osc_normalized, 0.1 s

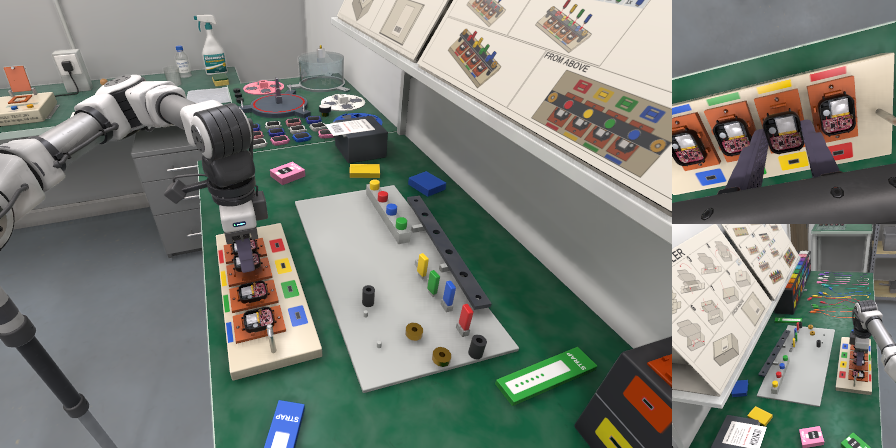R 604 -24 59, 0 0 -100, 1 100 0, 37. Base. Camera 601 -566 506, 23 77 -59, 95 -30 -2

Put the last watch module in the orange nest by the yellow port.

[-0.004, 0.000, -0.022, -0.008, -0.006, -0.001, 0.41, 0.000, 0.000, 0.000]
